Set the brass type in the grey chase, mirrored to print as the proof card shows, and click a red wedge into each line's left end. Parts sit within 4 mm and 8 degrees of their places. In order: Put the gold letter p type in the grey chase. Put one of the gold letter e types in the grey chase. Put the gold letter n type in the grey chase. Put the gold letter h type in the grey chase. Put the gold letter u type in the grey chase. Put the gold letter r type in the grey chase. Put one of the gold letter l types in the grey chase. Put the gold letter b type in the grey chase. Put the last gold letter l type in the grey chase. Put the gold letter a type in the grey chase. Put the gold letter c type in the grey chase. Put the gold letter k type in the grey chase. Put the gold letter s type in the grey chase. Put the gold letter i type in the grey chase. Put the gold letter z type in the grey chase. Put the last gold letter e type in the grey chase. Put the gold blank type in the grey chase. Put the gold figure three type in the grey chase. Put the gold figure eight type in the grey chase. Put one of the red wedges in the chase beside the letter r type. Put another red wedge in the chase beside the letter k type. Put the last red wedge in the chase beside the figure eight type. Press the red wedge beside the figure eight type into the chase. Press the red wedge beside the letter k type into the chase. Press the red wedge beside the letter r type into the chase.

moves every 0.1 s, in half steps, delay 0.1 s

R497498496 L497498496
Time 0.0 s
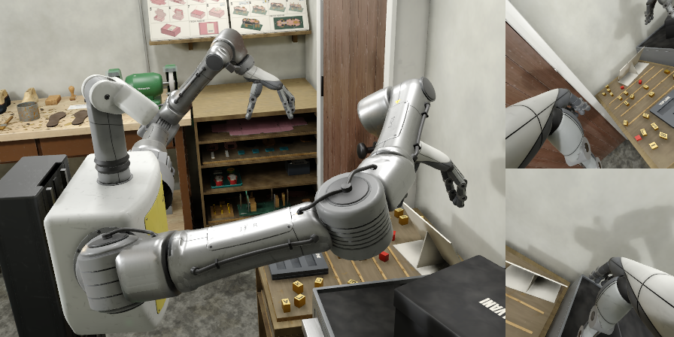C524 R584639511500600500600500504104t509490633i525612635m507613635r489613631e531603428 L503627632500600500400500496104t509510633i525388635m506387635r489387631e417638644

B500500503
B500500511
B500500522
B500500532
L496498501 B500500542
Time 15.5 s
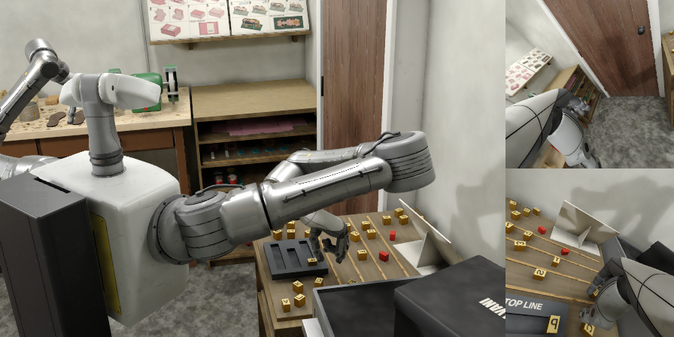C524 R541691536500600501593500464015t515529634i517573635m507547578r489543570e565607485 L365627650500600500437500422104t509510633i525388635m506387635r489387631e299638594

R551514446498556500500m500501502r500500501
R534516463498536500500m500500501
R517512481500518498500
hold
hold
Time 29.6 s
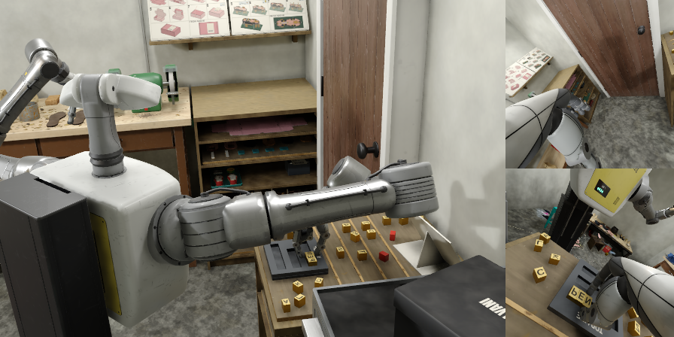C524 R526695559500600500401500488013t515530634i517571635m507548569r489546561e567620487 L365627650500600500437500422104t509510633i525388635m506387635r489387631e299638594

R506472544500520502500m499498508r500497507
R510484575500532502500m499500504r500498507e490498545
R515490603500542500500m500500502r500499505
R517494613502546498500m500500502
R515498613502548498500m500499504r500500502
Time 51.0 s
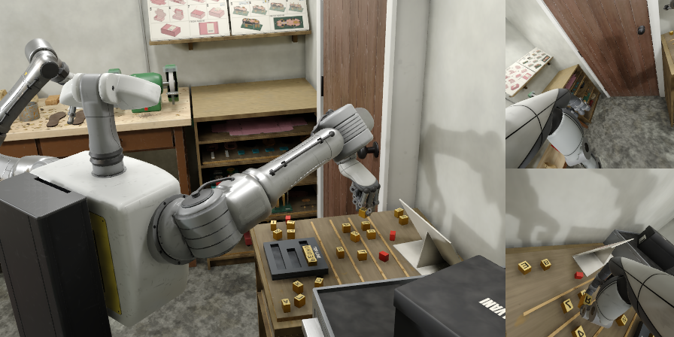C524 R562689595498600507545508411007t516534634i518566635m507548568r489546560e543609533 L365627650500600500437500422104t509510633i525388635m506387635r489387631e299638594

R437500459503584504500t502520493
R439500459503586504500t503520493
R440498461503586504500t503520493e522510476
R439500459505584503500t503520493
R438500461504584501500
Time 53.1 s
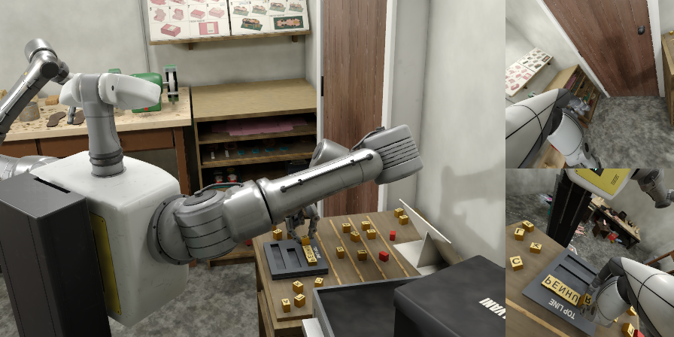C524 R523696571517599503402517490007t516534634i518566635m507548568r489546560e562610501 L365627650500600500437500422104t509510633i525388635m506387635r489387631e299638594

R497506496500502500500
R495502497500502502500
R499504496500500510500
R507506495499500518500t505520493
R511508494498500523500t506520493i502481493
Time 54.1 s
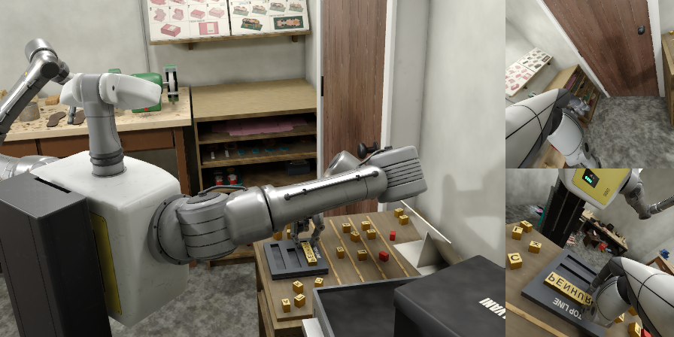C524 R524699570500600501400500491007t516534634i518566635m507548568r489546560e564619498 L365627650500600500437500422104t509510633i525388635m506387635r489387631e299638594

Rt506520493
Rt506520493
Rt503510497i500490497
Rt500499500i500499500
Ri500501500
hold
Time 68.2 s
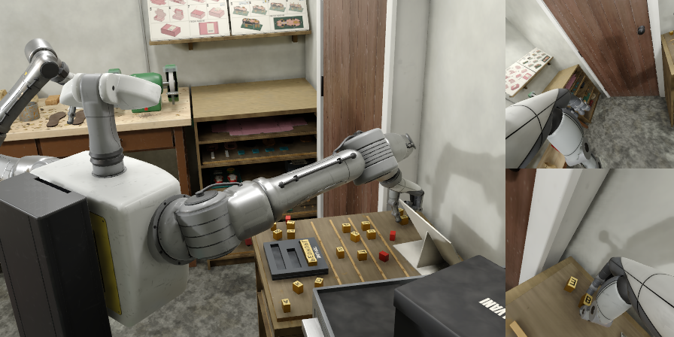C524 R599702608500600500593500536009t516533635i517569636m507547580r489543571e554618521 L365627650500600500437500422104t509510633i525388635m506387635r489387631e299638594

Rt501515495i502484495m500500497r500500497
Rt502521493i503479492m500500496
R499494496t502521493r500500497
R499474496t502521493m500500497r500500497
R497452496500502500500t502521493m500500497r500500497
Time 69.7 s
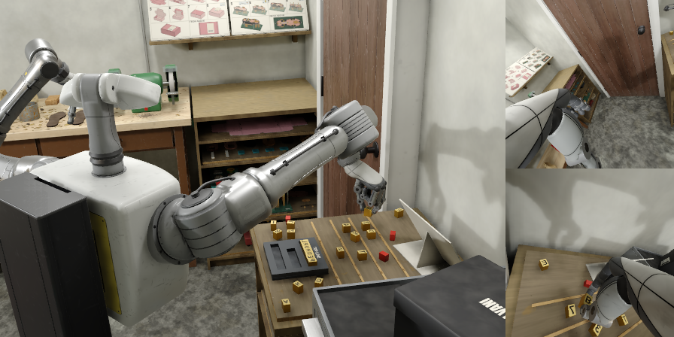C524 R567689597496600505574506433007t516534634i517567635m507548568r489546560e544606531 L365627650500600500437500422104t509510633i525388635m506387635r489387631e299638594

R423500449501584504500t502521493e501510504
R425500447501586504500t502521493
R428500444503586504500t502521493
R430500442503584504500t501521493
R432500440503584504500t501521493
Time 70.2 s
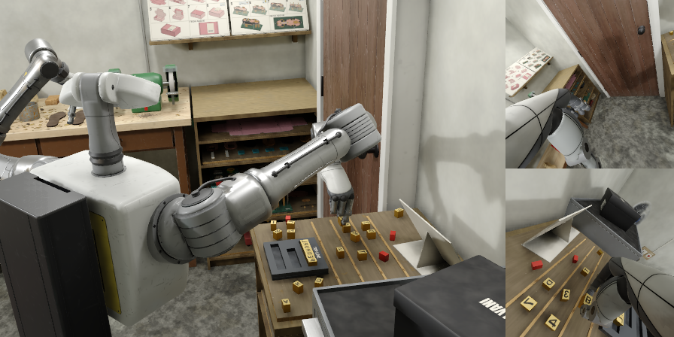C524 R545689582502599511498511401007t516534634i517567635m507548568r489547560e549607525 L365627650500600500437500422104t509510633i525388635m506387635r489387631e299638594

R431498438505584503500t501521493e536500444
R433498435504584501500t501521493e537494436
R436498433502584502500t501521493e537494428
R438498432502584502500t501521493e536492420
R440500430502584502500t501521493e533490414
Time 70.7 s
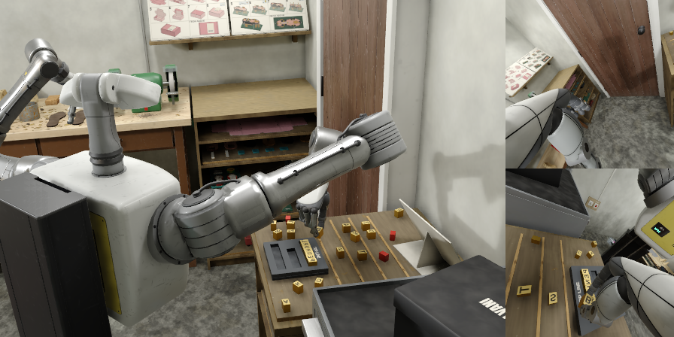C524 R529689568511599510435515426007t516534634i517567635m507548568r489547560e559604506 L365627650500600500437500422104t509510633i525388635m506387635r489387631e299638594

R441504428502584500500t501521493e528490413
R446510431502578500500t501521493e521488419
R461514446502560502500t501521493
R475514464502538502500t501521493
R488510482500520502500t501521493
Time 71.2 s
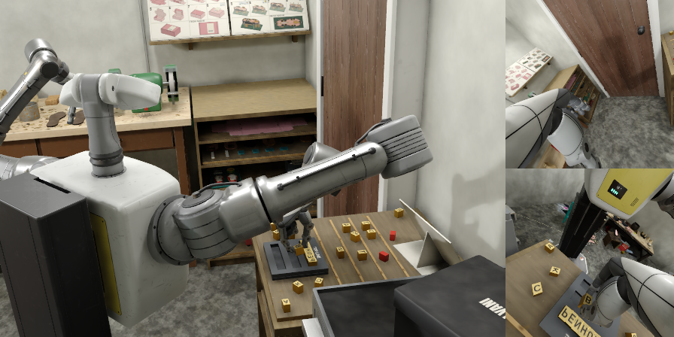C524 R516691552517598503403518482007t516534634i517567635m507548568r489547560e563601488 L365627650500600500437500422104t509510633i525388635m506387635r489387631e299638594

R497504493t501521493
Rt501521493
Rt501521493
R501500496t501521493
R503510493t501521493
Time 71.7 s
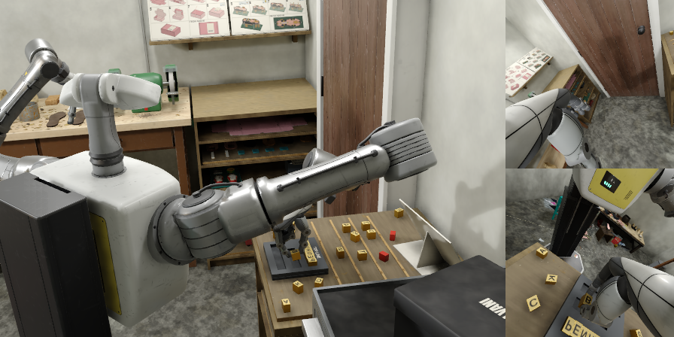C524 R515692550517599502402517487007t516534634i517567635m507548568r489547560e564602487 L365627650500600500437500422104t509510633i525388635m506387635r489387631e299638594

R504522491t501521493
R503522493t501521493
R501514496t501521493
R497506496t501521493
R495504497t501521493
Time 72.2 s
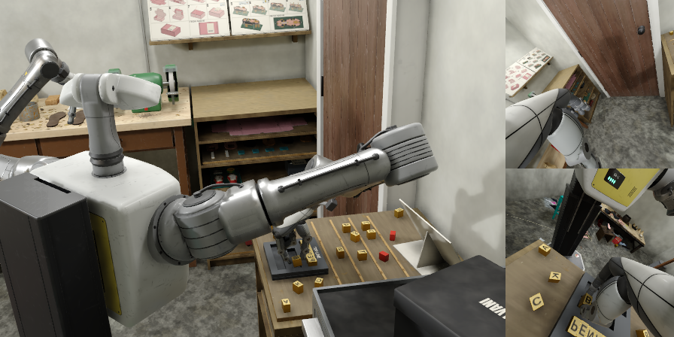C524 R516697549517599502402517487007t516534634i517567635m507548568r489547560e564604488 L365627650500600500437500422104t509510633i525388635m506387635r489387631e299638594

R499504496500500508500t501521493
R505504495497500519500t501521493
R511506496498500523500t501521493
R511508496498500523500t501521493
Rt501521493
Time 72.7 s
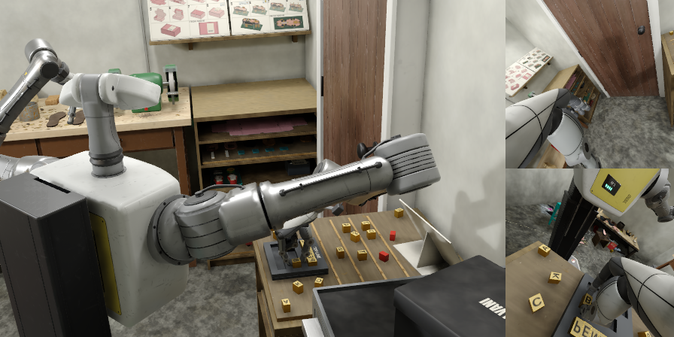C524 R516698549504600501401504487007t516534634i517567635m507548568r489547560e566611484 L365627650500600500437500422104t509510633i525388635m506387635r489387631e299638594

R501502496499500504500t501520493
Rt501520493
Rt501520493
Rt501516495i503485495
Rt500505499i501495499
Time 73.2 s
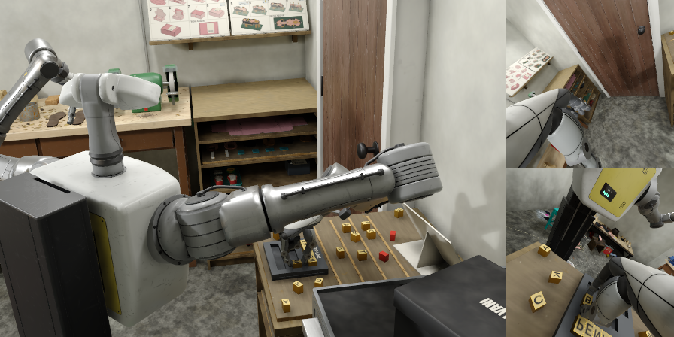C524 R517699549500600500401500487007t516534634i517567635m507548568r489547560e567612484 L365627650500600500437500422104t509510633i525388635m506387635r489387631e299638594

Rt500499500i500501500
hold
Rt500499500i500501500
hold
Rt500497500i500502500
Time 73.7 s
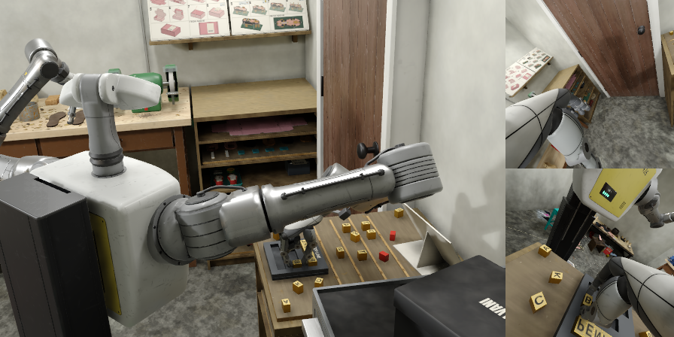C524 R517699549500600500401500487010t516533634i517569635m507548568r489547560e567612484 L365627650500600500437500422104t509510633i525388635m506387635r489387631e299638594

Ri500503500
Rt500496499
Ri500501500
R502496498i500499500
R502480498t499496501
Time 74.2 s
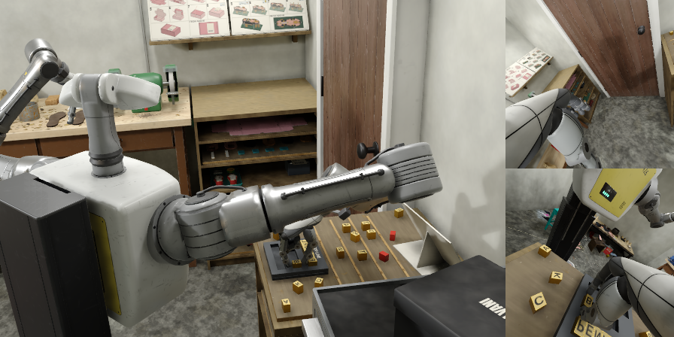C524 R517699549500600500401500487013t516531633i517572635m507548568r489547560e567612484 L365627650500600500437500422104t509510633i525388635m506387635r489387631e299638594

R500464502
R500464520500504500500
R498474543500508500500t500501501i500501500m500499505r500498505
R498484576500514500500m500498508
R497490600500520500500t500501500m500499509r500499506
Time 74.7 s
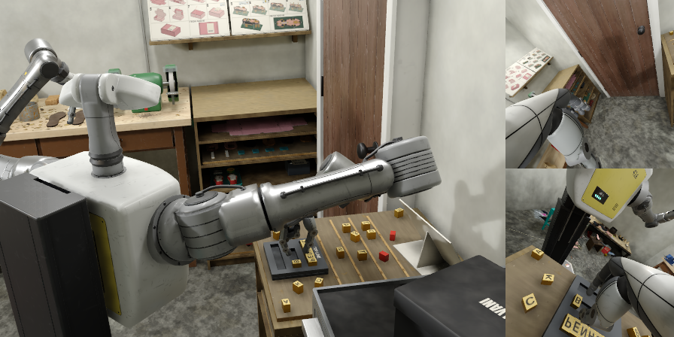C524 R517691559500600500400500493015t515528634i517572635m507547572r489545564e565609490 L365627650500600500437500422104t509510633i525388635m506387635r489387631e299638594

R499494610500522500500r500499506
R499498612502524500500i499500500m500501504r500499505e475510582
R497498611502524500500r500499504
R497498611504522499500m500500502
R498504608504522499500
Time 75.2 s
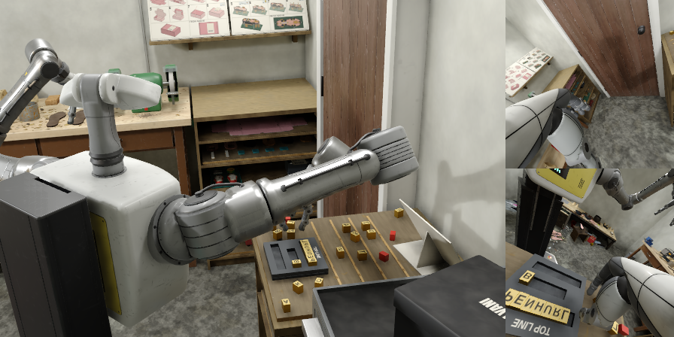C524 R516691586499600499401499512015t515529634i516572635m507547579r489544571e558613511 L365627650500600500437500422104t509510633i525388635m506387635r489387631e299638594

R499510602502522500500
R498514576502516498500
R499516547504510497500
R500510520
R501502504502502500500
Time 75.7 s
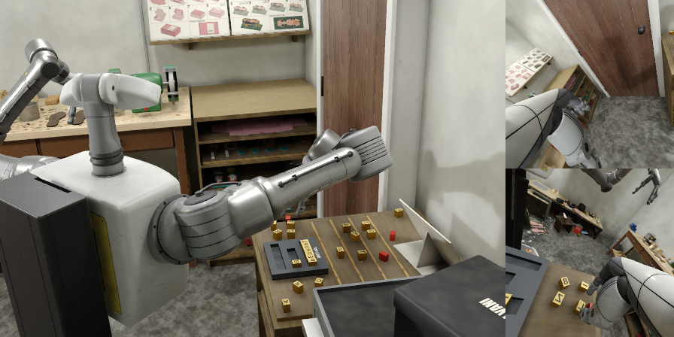C524 R516694608500600500403500526015t515529634i516572635m507547580r489544571e552618524 L365627650500600500437500422104t509510633i525388635m506387635r489387631e299638594

hold
hold
R500522492502498500500
R500542488
R500538490
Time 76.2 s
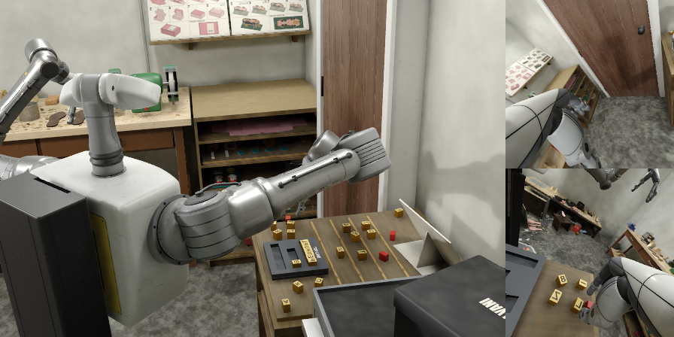C524 R516699607500600500403500525015t515529634i516572635m507547580r489544571e552621524 L365627650500600500437500422104t509510633i525388635m506387635r489387631e299638594

R501522494t500501500i500498500
Rt501504500i501495500
R500500498i501494500
Rt501504500i501494500
Rt500503500i500494500
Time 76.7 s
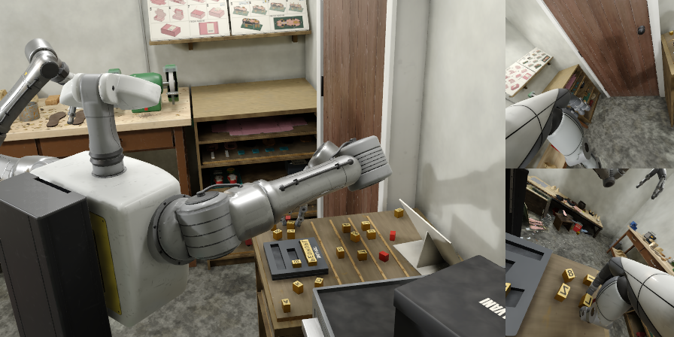C524 R516702607500600500403500525010t515532634i517568636m507547580r489544571e552623524 L365627650500600500437500422104t509510633i525388635m506387635r489387631e299638594

Rt501506499i501493498r500500499
Rt501515496i502486495m500500497r500500497
Rt502522493i504480492
R500494498t502521492m500500496r500500497
R499474496t502522492i503479492m500500497r500500497
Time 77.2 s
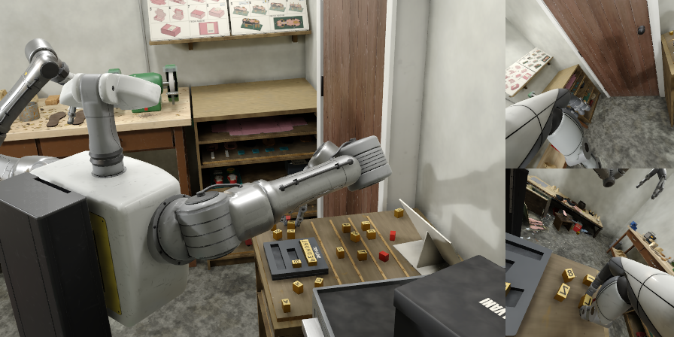C524 R516702607500600500403500525007t516533634i519566636m507547577r489544568e552623524 L365627650500600500437500422104t509510633i525388635m506387635r489387631e299638594

R499454494500496500500t502521493m500500497r500500497
R500446488500482500500t502521493m500500497r500500497
R500450478500464502500t502522493m500500497r500501497
R502464467501442504500t502522493m500500497r500501497
R500478459499422504500t502522493m500500497r500501497
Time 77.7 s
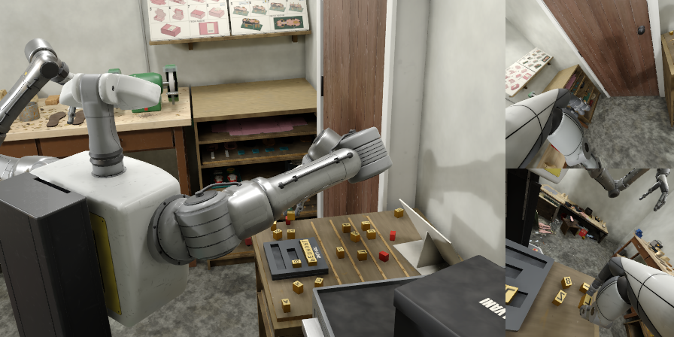C524 R516691604499600501400499506007t516533634i517565635m507547573r489544564e551618525 L365627650500600500437500422104t509510633i525388635m506387635r489387631e299638594

R499490453496412503500t502522493m500500497
R499496453496412503500t502522493m500501497r500501498e462498548
R501498453496412503500t502522493
R499498451496412503500t502522493r500502499
R499500451494412501500t502522493
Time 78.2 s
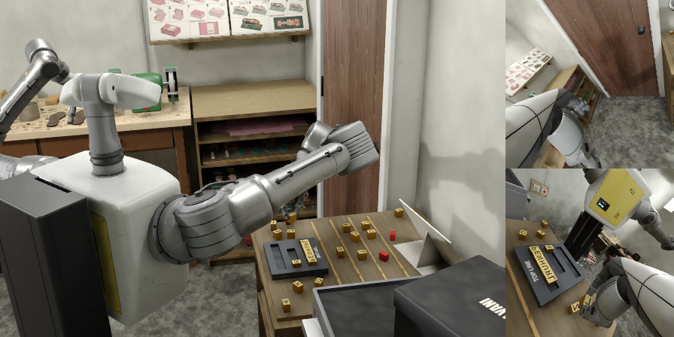C524 R516689592496600498426496433007t516533634i517565635m507548568r489546560e544616533 L365627650500600500437500422104t509510633i525388635m506387635r489387631e299638594

R499500453494412501500t502522493
R499500453494412499500t502522493
R499498451494412499500t502522493
R497498452494412499500t502522493e472454515
R499498453493412497500t502522493e466434513
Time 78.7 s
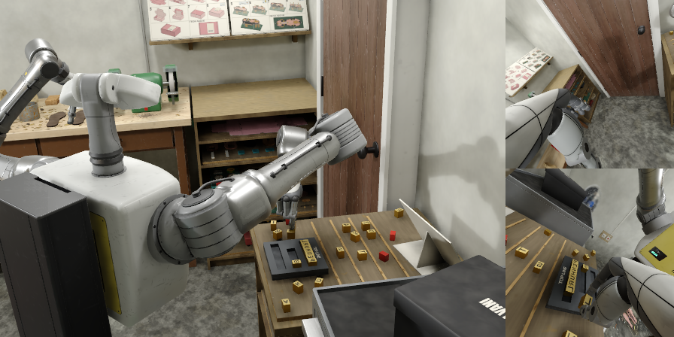C524 R516689580499600492499492400007t516533634i517565635m507548568r489547560e539607537 L365627650500600500437500422104t509510633i525388635m506387635r489387631e299638594

R499498451495412497500t502522493e471440508
R497498452495412497500t502522493e483450497
R499498449495412497500t502522493e486456492
R499498449495412497500t502522493e488458490
R499498451495412495500t502522493e493458485
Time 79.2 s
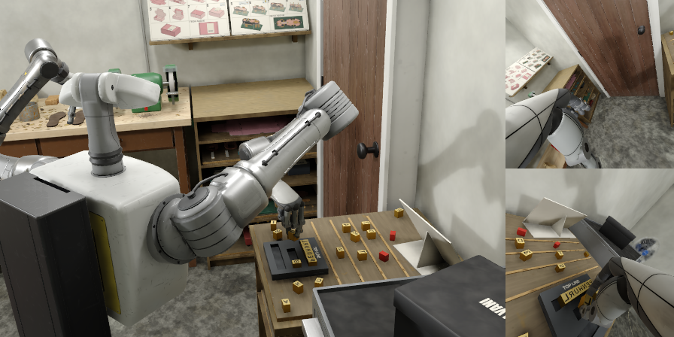C524 R516689566510599493577488438007t516533634i517565635m507548568r489547560e534593535 L365627650500600500437500422104t509510633i525388635m506387635r489387631e299638594

R499498451497414494500t502522493e495460483
R499504451499416494500t502522493e497464482
R499508453499422496500t502522492e508482480
R499512464497440496500t502522492e513500485
R499514476500462498500t502522493
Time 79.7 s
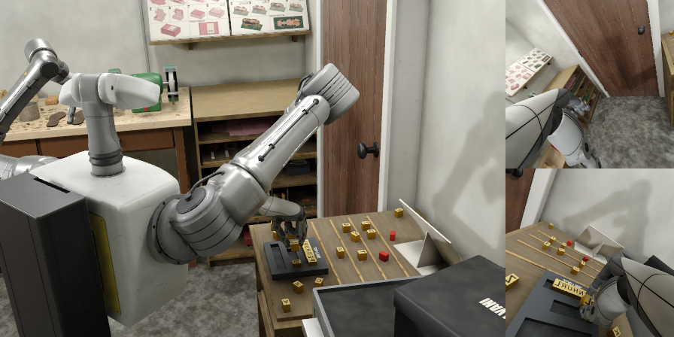C524 R516691555517599502598483506007t516533634i517566635m507548568r489547560e536586530 L365627650500600500437500422104t509510633i525388635m506387635r489387631e299638594

R500510488500482500500t502521493
Rt502521493
Rt502522493
Rt502522493
R499500496t502522493
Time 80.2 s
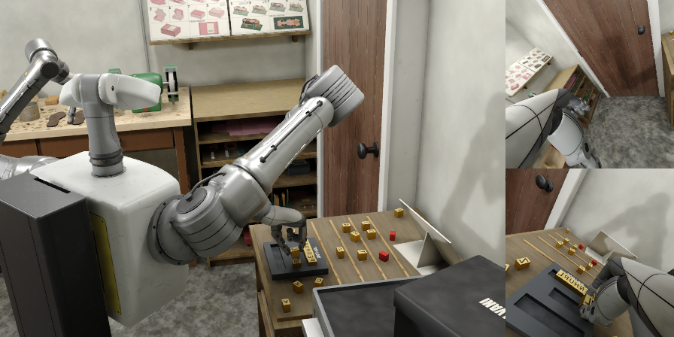C524 R515693554517599503598483514007t516533634i517566635m507548568r489547560e536586529 L365627650500600500437500422104t509510633i525388635m506387635r489387631e299638594

R499510496t502522493
R501520496500502498500t502522493
R501520496t502522492
R499514496t502522492
R497508494t502522492
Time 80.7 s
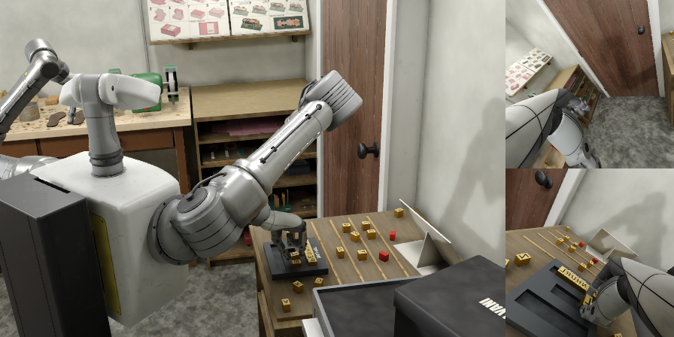C524 R515697554518598502598482513007t516534634i517566635m507548568r489547560e536590532 L365627650500600500437500422104t509510633i525388635m506387635r489387631e299638594

R497504494500500502500t502521493
R501504496500498510500t501521493
R506504497499498518500t501521493
R509506496498500523500t501521493
R509506496496500521500t501521493
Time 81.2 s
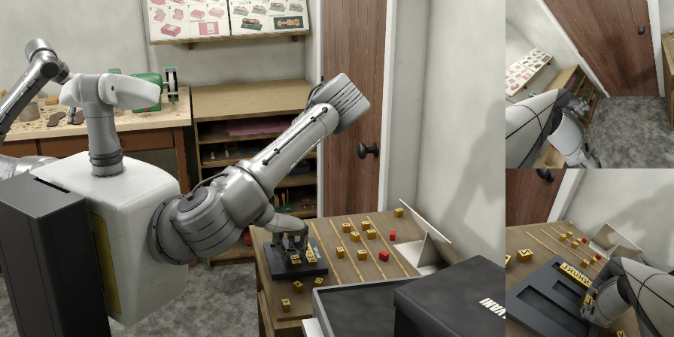C524 R516699553504600501599496514007t516534634i517566635m507548568r489547560e542590526 L365627650500600500437500422104t509510633i525388635m506387635r489387631e299638594

R506504497499500515500t501521493
Rt501521493
Rt501521493
Rt501521493
Rt501516495i503484494
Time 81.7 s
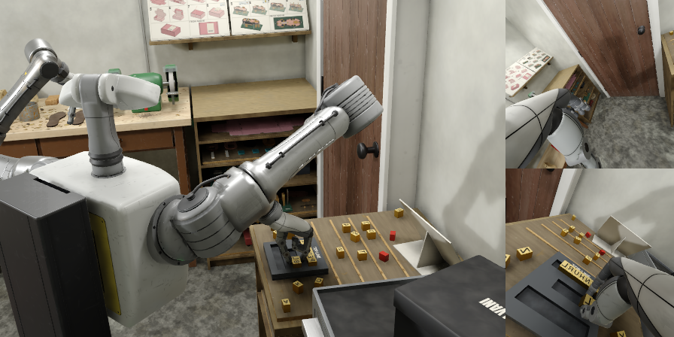C524 R516699553500600501599500514007t516534634i517566635m507548568r489547560e545590521 L365627650500600500437500422104t509510633i525388635m506387635r489387631e299638594

Rt500506499i501494499
Rt500499500i500501500
hold
Ri500501500
Rt500500499i500501500
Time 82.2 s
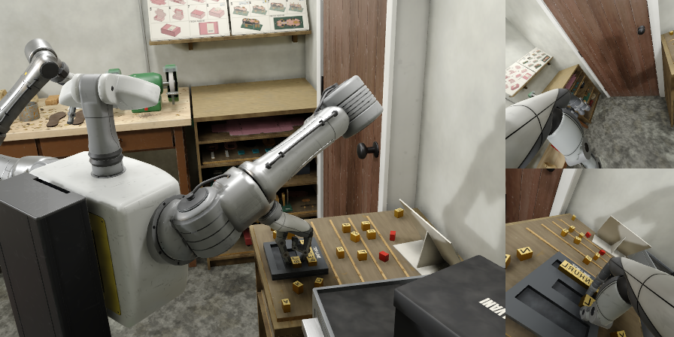C524 R516699553500600501599500514010t515531634i517567635m507548568r489547560e545590521 L365627650500600500437500422104t509510633i525388635m506387635r489387631e299638594

Rt500498500i500504500
Rt499496500i499507500m500500502r500498503
Ri499508500m500497505r500497507
Ri499508500m499499507r500497507
R501496496m499500504r500498507
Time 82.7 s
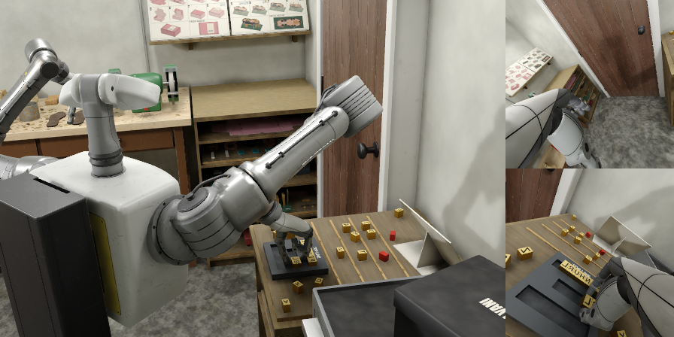C524 R516699553500600501599500514014t515528634i517570634m507546573r489544566e545590522 L365627650500600500437500422104t509510633i525388635m506387635r489387631e299638594

R503482495i499508501m500500503
R503466493500504500500t500501500m500500502r500500503
R499464482500516500500m500500502
R491472465500534500500i499499500m500500502r500500501e494486499
R487482443500558500500t500501500i500496500m500500502e495500507
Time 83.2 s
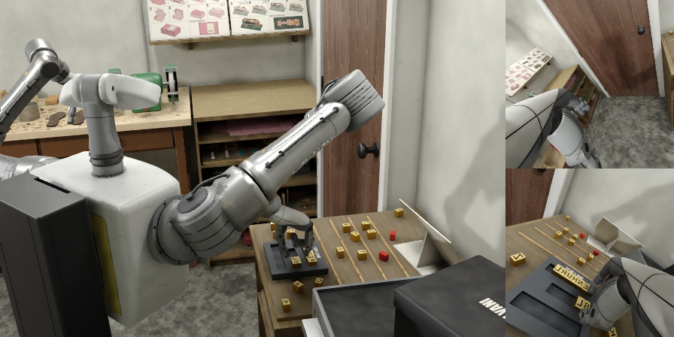C524 R516692549500600501600500501018t515528634i516577635m507547577r489543571e545586519 L365627650500600500437500422104t509510633i525388635m506387635r489387631e299638594

R484490426500576500500m500500502e503512506
R482496418498584500500i501497500m500500502e510522500
R482500416498586500500m500501502e520524490
R482502416498586502500e528524474
R482502416498584502500i500499500
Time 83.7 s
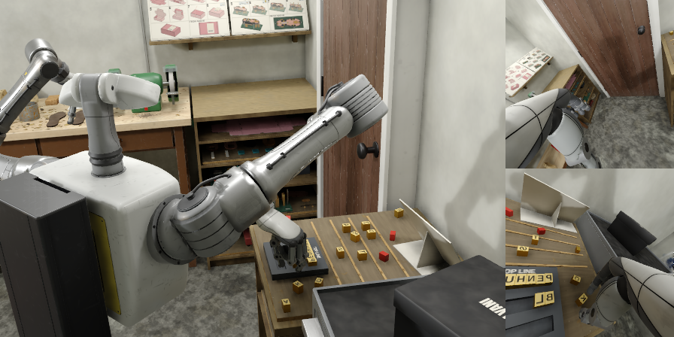C524 R511691529500600501573500432016t515528634i517574635m507547579r489543571e548590516 L365627650500600500437500422104t509510633i525388635m506387635r489387631e299638594

R482504418498584500500
R483510422498578500500
R486516439498560502500
R492516459498540502500
R496510480500520500500
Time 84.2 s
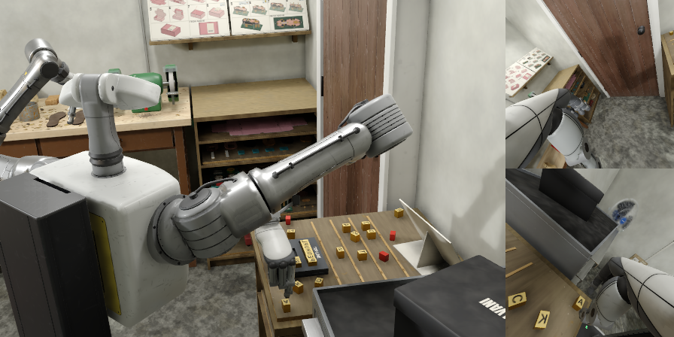C524 R507694511500600500519500402015t515528634i517573636m507547580r489543571e557596504 L365627650500600500437500422104t509510633i525388635m506387635r489387631e299638594

R499504494500506500500
hold
hold
R506520497500498500500e500510510
R512540498500496500500e503522516
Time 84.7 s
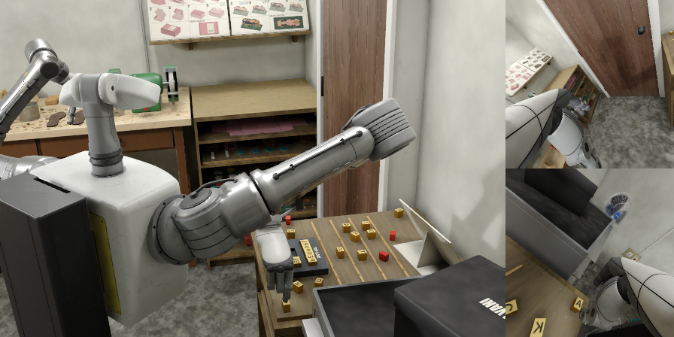C524 R507696511500600500519500402015t515528634i517573636m507547580r489543571e558598504 L365627650500600500437500422104t509510633i525388635m506387635r489387631e299638594

R508536499
R502522498t500502500i499498500
R500510498t501505500i500495500
Ri500495500
Rt501504500i501494500
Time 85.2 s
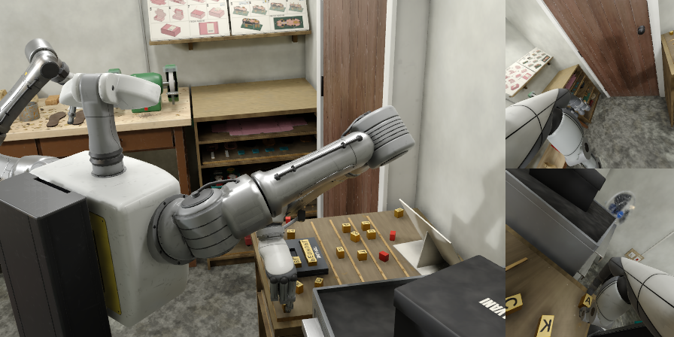C524 R508702512500600500520500402010t516532634i516569636m507547580r489543571e558602506 L365627650500600500437500422104t509510633i525388635m506387635r489387631e299638594

Rt501504500i501494500
Rt500504499i500495499
Rt501512496i501488496m500500498r500501498
Rt502520493i503481492m500500496r500500497
R499496496t502521492i504480492r500500497
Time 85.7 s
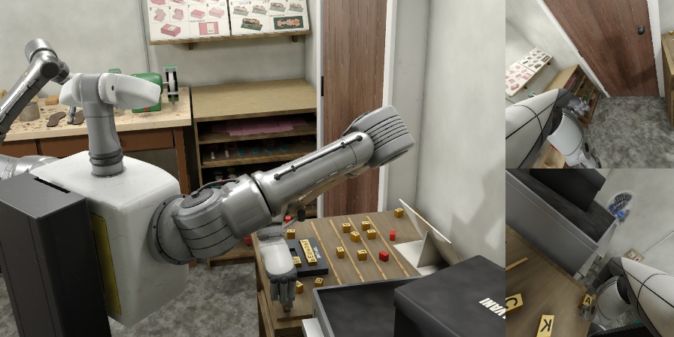C524 R508702512500600500520500402007t516533634i517566635m507547578r489544569e558602506 L365627650500600500437500422104t509510633i525388635m506387635r489387631e299638594

R499476496t502522493i504480493m500500497r500500497
R502454500500498502500t502521493i503480493m500500497r500500497
R503446516498484500500t502521493m500500497r500500497
R505450536496466499500t502521493i502479492m500500497r500501497
R508466562493442497500t502521493m500500497r500501497e457466563
